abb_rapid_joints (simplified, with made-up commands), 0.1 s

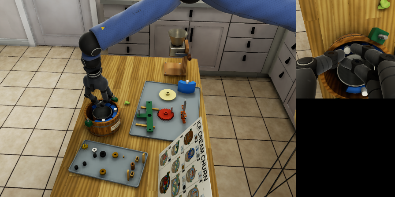R joints 99 17 -127 62 -66 19 -42, 981 -210 101, 1 -8 -100, -100 1 -1, 0, tips 0 -12 175, 15 18 178, -15 0 174. Torso joints 869. Base. Camera 581 627 947, 14 -73 -67, -98 -20 1
MoveAbsJ [98.9,16.7,-126.5,62.3,-66.0,18.6,-42.0], v10, fine, tool0;
g_MoveTo 0.0;
Set_thumb [0.0,-12.5,175.1];
Set_index [15.2,18.2,177.6];
Set_middle [-15.2,-0.1,173.7];
Set_torso [868.7];
Set_base [0.0,0.0,0.0];

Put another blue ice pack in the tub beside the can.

MoveAbsJ [98.8,16.7,-126.6,62.3,-66.0,18.6,-42.0], v10, fine, tool0;
g_MoveTo 5.5;
Set_thumb [0.0,-16.0,175.1];
Set_index [15.2,22.1,177.5];
Set_middle [-15.2,4.5,174.7];
